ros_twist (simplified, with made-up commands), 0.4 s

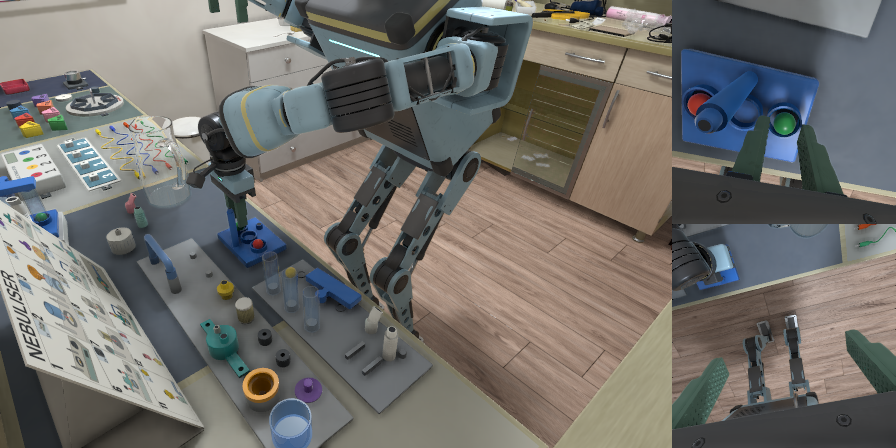R 396 -136 434, 0 0 -100, 0 -100 0, 110. L 511 16 52, 0 2 -100, 0 -100 -2, 28. Base. Camera 835 755 613, -51 -62 -60, -78 63 0

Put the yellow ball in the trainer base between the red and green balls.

right_twist: {linear: {x: 0.000, y: 0.000, z: 0.000}, angular: {x: 0.00, y: 0.00, z: 0.00}}
right_gripper: {position: 0.110}
left_twist: {linear: {x: -0.009, y: 0.113, z: 0.155}, angular: {x: 0.00, y: 0.01, z: -0.30}}
left_gripper: {position: 0.031}
cmd_vel: {linear: {x: 0.000, y: 0.000}, angular: {z: 0.000}}
